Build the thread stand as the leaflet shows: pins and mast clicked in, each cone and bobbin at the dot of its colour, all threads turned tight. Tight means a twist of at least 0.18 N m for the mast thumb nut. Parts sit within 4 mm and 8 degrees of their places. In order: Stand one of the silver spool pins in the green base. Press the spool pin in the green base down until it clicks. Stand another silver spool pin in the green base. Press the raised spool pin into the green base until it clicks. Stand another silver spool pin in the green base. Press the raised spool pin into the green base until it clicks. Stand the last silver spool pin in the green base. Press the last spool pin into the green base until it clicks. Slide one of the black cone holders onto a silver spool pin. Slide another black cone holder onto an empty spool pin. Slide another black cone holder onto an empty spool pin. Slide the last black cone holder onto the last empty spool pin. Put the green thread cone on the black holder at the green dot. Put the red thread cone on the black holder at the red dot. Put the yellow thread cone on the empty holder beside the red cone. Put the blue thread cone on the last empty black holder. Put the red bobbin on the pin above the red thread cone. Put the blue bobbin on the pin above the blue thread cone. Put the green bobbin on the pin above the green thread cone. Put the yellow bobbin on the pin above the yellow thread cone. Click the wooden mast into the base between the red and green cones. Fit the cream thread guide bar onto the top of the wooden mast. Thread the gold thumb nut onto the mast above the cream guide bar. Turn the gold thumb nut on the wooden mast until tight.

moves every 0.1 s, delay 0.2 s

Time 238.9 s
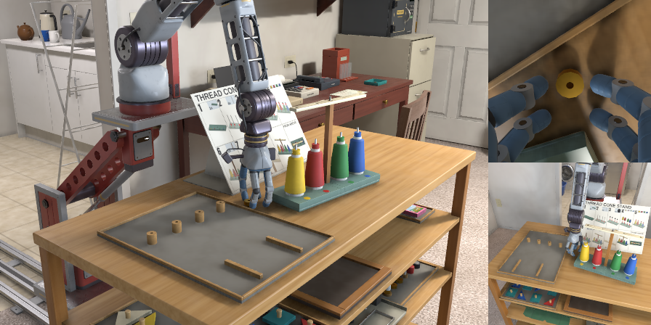C518 R508633582499600501468499595037t518473647i518527646m482527647r482473647e484482608

Rt500505500i500495500m500494500r500506500
Rt500508500i500492500m500491500r500509500
Rt500510500i500489500r500506500
Rt500505500i500495500m500494500r500506500
Rt500501500i500499500m500497500r500502500
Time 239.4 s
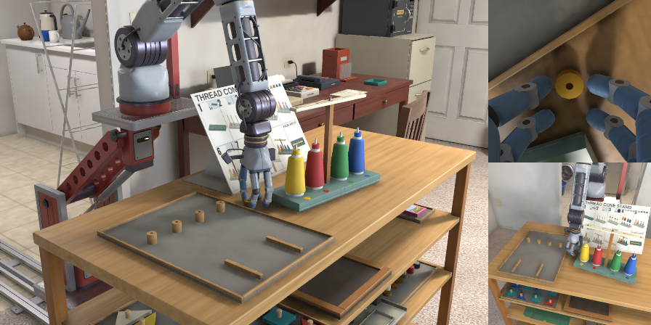C518 R508633583499600500468499595028t518478647i518523647m482522647r482478647e484482608

Rt500506498i500491497m500491497r500509497
Rt500512495i500482493m500484493r500517493
Rt500516493i500476490m500479490r500521490
Rm500486493r500514493
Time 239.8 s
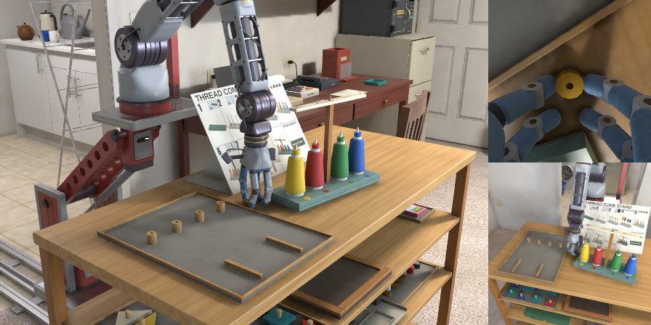C518 R508633583499600500468499595021t518482647i518519647m482515646r482484646e484482608

Rt500517494i500476490m500488495r500512495
Rt500517493
hold
hold
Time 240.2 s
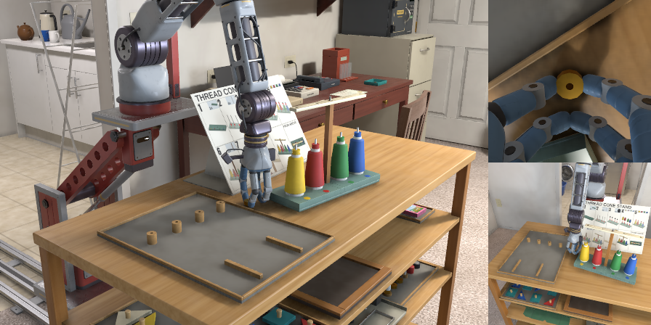C518 R508633583499600500468499595018t518483646i518518646m482506642r482494642e484482608

R500493500
R501483501t500515494i500478491m500490495r500510495
R502468503500499500500
R504457506i500479491m500491495r500509495
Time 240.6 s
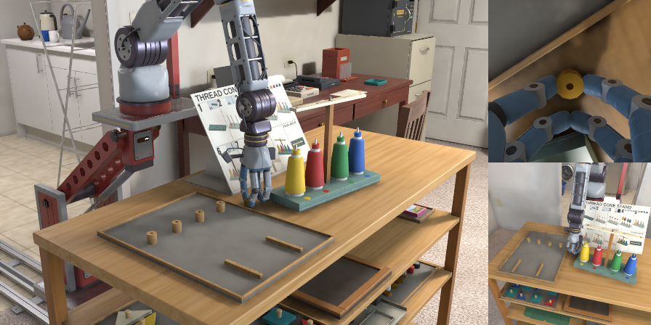C518 R508632583499600500468499595018t518484646i518518646m482506643r482495643e484482608

R506448513500497500500
R509446519500496500500t500514494m500491496r500509496
R513447525500494500500
R516450528501493500500t500516494i500477491m500489495r500510495
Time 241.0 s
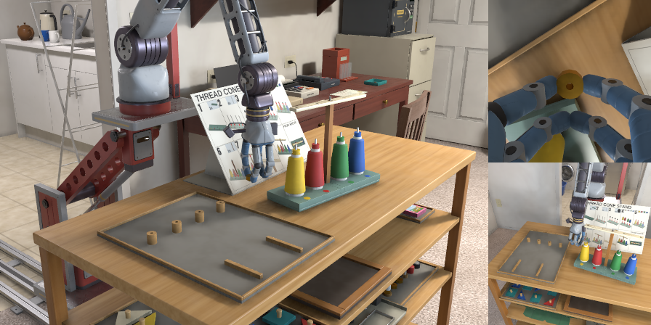C518 R510614586500600500465500594018t518484646i518518646m482506643r482495643e479470616

R520453530501492500500
R524455530500491500500
R528457530500490501500t500515494i500478491m500491496
R532458528501490501500t500513494i500480492m500493496r500508496
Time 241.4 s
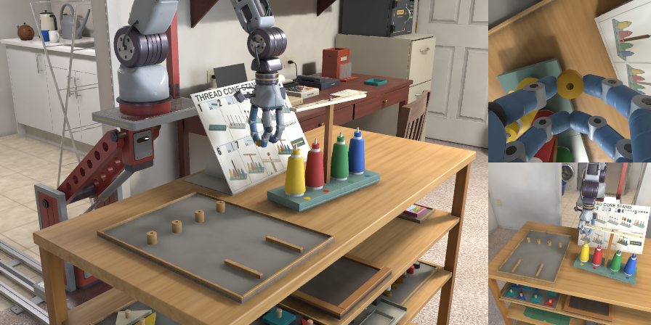C518 R517594597500600500456500590018t518484647i518518647m482506643r482494643e473457631

R536461525501490500500t500512495i500482493m500494497r500506497
R540463523501489500500i500483494m500495498r500505498
R544465519500488500500i500482493m500494497
R548468514500488500500i500481493m500493497r500506497
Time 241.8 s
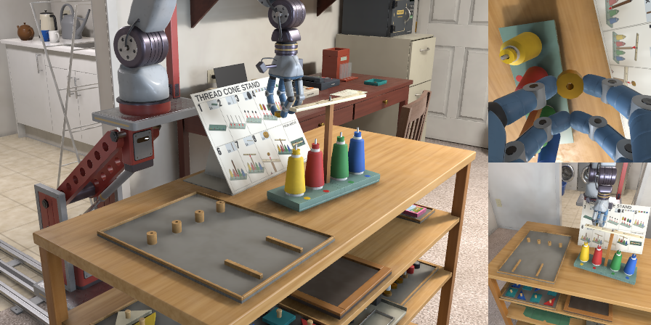C518 R528579607499600500445499584018t518484647i518518647m482506643r482494643e470451643

R551472508501488500500
R552477503501488500500
R546484500500490500500
R538492498500492499500
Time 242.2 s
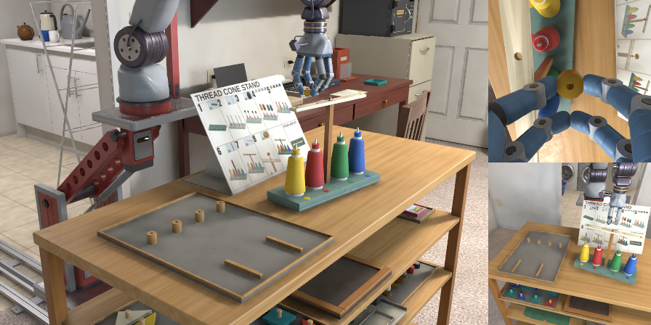C518 R550565612499600501430499572018t518484647i518518647m482506643r482494643e476453647

R524500497
R512505498500498499500
R503505499500499500500
hold
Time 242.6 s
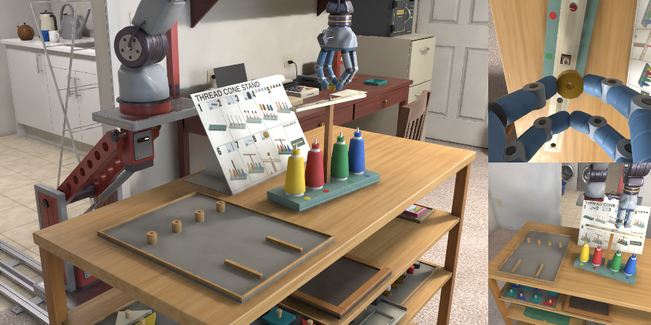C518 R563563611499600501424499565018t518484647i518518647m482506643r482494643e485459646

hold
hold
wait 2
R497501496
R495503493499500500500
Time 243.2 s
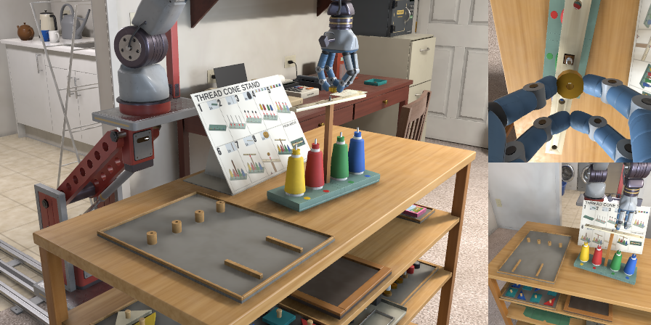C518 R564564611499600501423499564018t518484647i518518647m482506643r482494643e486460645

R494504491499500501500
R496504494499500501500
R498503496
R499502499
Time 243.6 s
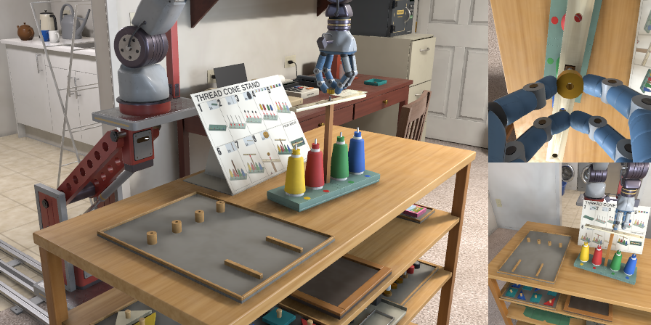C518 R562565609498600500423499564018t518484647i518518647m482506643r482494643e485460644

R500503500i499482493m500494497
R500504500
R500505500
R500504500i499481492
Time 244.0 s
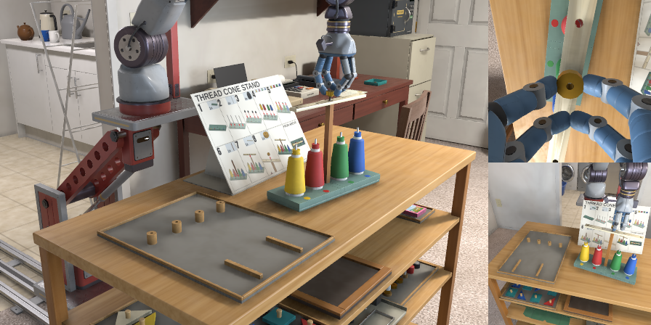C518 R561566608498600499423499564018t518484647i518518647m482506643r482494643e485460644

R500504500
Ri499481492m500493497
R500502500i499481493
Ri499481492r500507497
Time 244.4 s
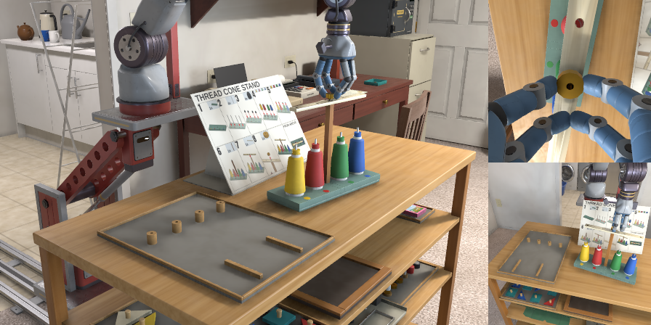C518 R561568608498600499423499564018t518484647i518518647m482506643r482494643e486461644

Ri499481492
Ri499481492
Ri499481493
R501500498500512499500t501513495i499480493
R503499496501535499500i499480492m500492496
R504499493501553499500i498480492
R504500491500559499500i498481492m500493497
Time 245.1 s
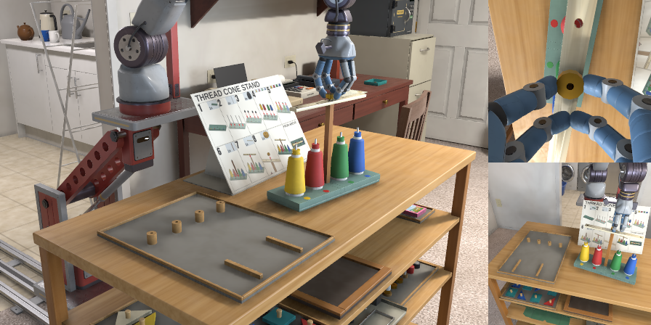C518 R561568608498600499427499568018t518484647i518518647m482506643r482494643e486461643

R502499491500560499500i499481492
R501500491500560500500t500512495i499481493
R498500491500560500500i499481493
R497500492500560500500i499481493
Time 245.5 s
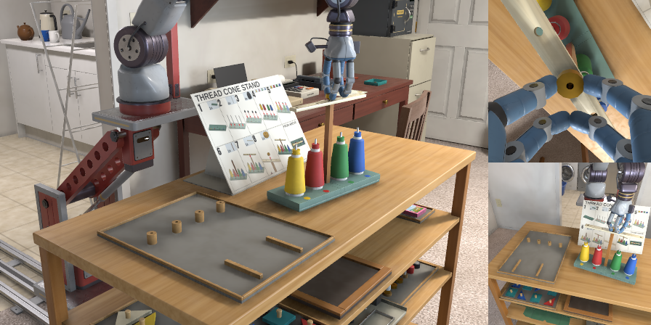C518 R563568605500600500494500600018t519484647i518518647m482506643r482494643e487462642

R495499492500560500500t500513495i499481493
R494500493500560500500i499481493
R493500495500560500500i499481493
R492500497500560500500i499481493
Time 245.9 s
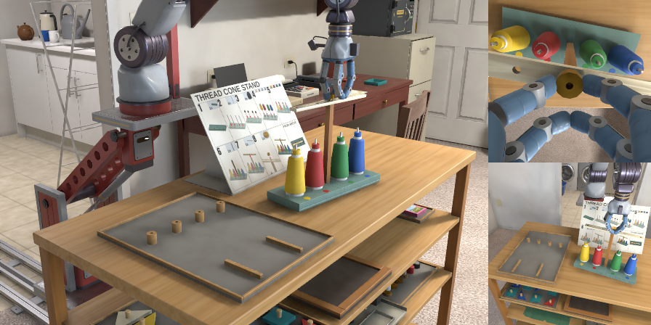C518 R561568601499600501570500571018t519483647i518518647m482506643r482494643e487463640

R491500499500560500500i499482493
R491500501500560500500i499483493r500506497
R492500502500560500500
R493500504500560500500t500513495i499483493m500494497
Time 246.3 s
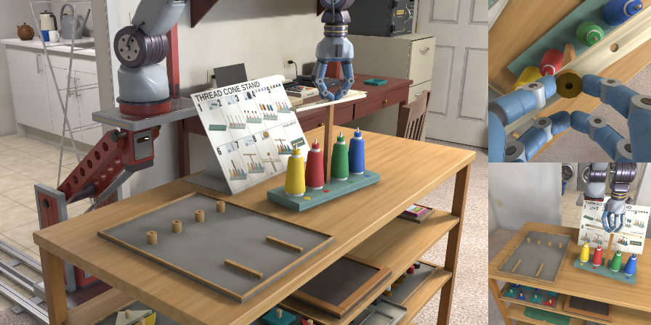C518 R559568600499600501600501507018t519483647i518517647m482506643r482494643e485461640

R494500506500560500500i499484494
R495500507500560500500i499484494
R496500508500560500500i499484493
R498500509500561500500i499484493
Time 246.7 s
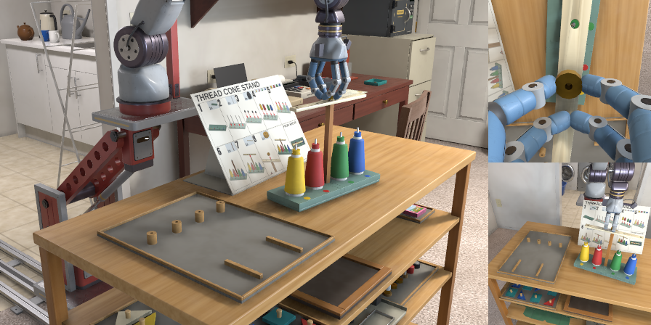C518 R555568602499600501565501424018t518483647i518517647m482506643r482494643e482459641

R500500509500561500500
R502500509500560500500i499483493
R504500508500560500500
R506500507499560500500
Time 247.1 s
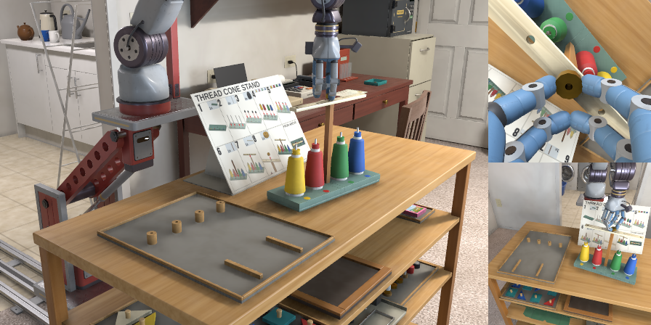C518 R554568605499600501487501401018t518483647i518517646m482506643r482494643e481458642

R507500506499560500500
R508500505500560500500
R509500503500560500500
R510500501500560500500
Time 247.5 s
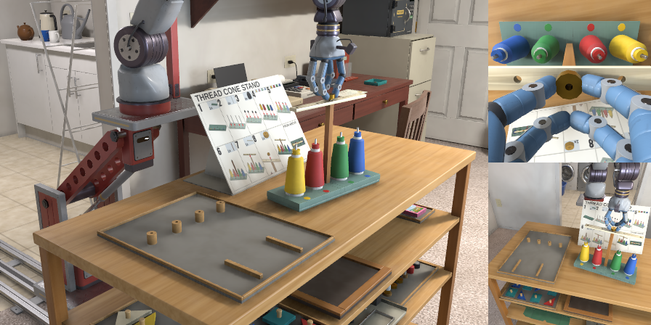C518 R556568608500600501418500443018t518483647i518517646m482506643r482494643e482458644

R508500500500547500500t500507497i499491497m500496498r500503498
R504500500500525500500t500499500i500499500m500499500r500501500
R501500500500506500500i500499500m500501500r500499500
R500500500500498500500t500499500i500500499
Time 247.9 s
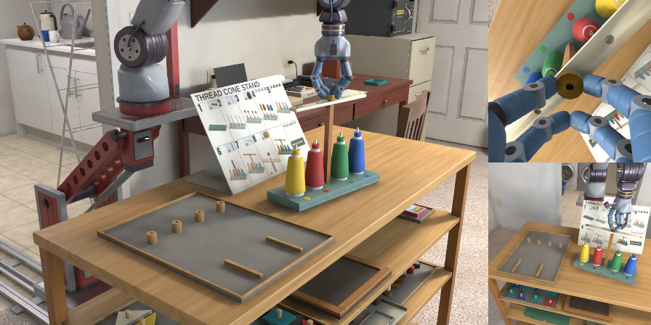C518 R559568609500600501401500517019t518483647i518518647m482506643r482494643e484459644

R498500500500485500500t500499500m500501500r500499500
R494500500500464500500t500498500i500500499m500501500r500499500
R491500498500448500500t500495500i500504500m500505500r500495500
R491500497500441500500t500494500i500506500m500512502r500488502
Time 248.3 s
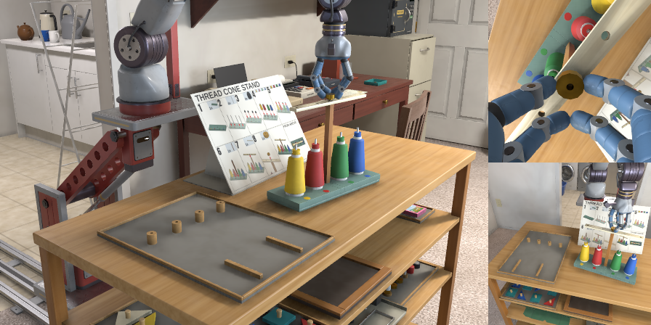C518 R559568609500600501401500516023t518481647i518520647m482508643r482492643e484459644

R492500496500440500500t500496500m500513503r500487503
R493500494500440500500t500499500i500502500m500510503r500490503
R494500492500440500500i500499500m500506501r500494501
R496500492500440500500
